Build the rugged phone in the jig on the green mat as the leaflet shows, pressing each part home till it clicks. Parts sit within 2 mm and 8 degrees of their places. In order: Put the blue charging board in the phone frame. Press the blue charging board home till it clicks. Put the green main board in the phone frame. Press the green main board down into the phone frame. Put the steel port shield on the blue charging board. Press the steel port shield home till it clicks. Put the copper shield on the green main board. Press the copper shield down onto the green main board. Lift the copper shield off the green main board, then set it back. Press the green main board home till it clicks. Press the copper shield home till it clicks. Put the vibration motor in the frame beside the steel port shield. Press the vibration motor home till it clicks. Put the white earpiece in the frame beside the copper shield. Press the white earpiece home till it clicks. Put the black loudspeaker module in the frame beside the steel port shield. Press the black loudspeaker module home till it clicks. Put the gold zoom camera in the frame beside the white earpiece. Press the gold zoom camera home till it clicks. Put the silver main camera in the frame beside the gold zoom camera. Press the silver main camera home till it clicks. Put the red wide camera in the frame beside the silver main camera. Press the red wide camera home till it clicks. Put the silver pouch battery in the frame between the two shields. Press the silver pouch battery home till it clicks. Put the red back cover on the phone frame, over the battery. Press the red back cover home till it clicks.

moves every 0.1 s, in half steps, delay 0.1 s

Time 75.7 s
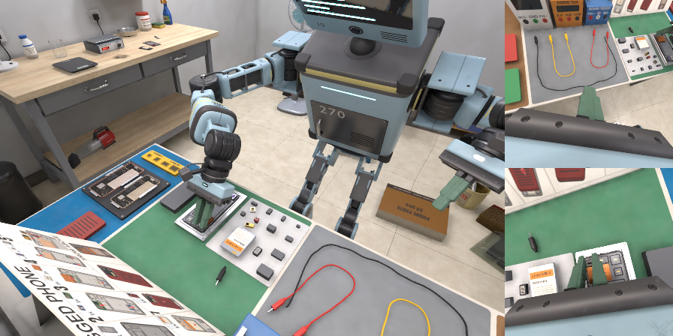C539 R465642364471586459418500557012e461594461 L592602343444577468450500587000e693588370

R500504500498500501505
hold
R500498500
R500494500
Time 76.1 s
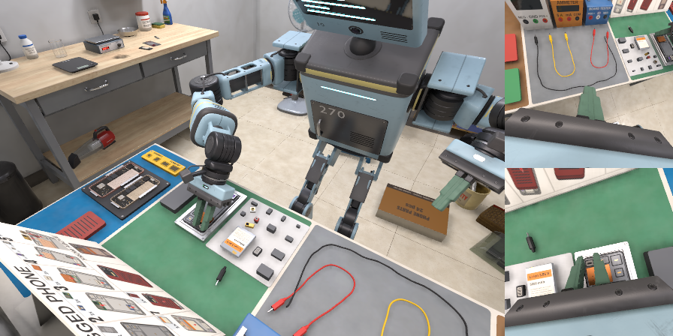C539 R465643364470586458418500558017e461594461 L592602343444577468450500587000e693588370

R500488500
R499490498
hold
hold
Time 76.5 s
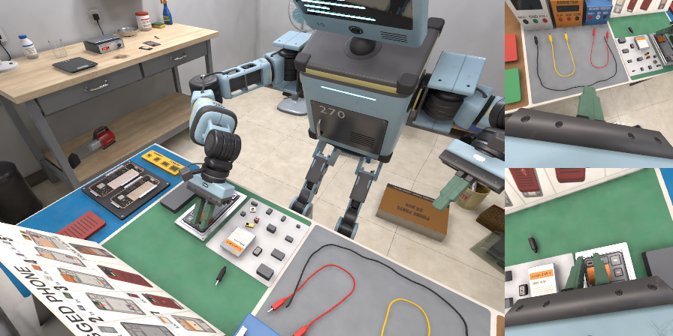C539 R465642364470586458418500557017e461594461 L592602343444577468450500587000e693588370

R500500500500500500483
hold
hold
hold
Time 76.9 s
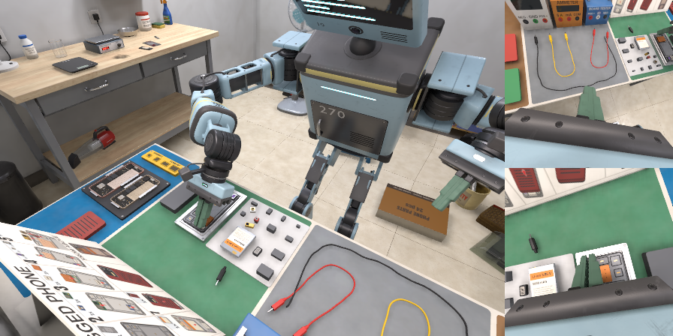C539 R465641364470586458418500557000e461594461 L592602343444577468450500587000e693588370

hold
R500506500
R500514500
R500520500
R498522501e500502500
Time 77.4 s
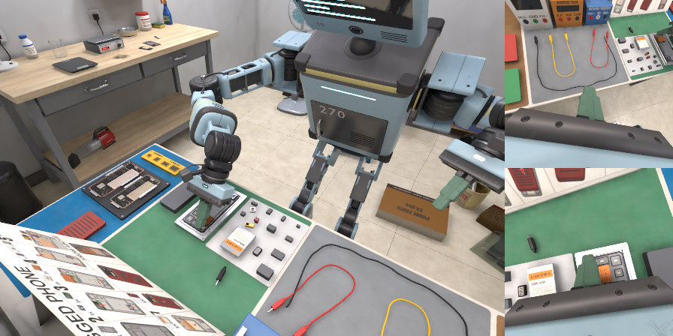C539 R465643363470586458418500557000e461594461 L592602343444577468450500587000e693588370

R498530501
R498534501
R498534501503500498500
hold
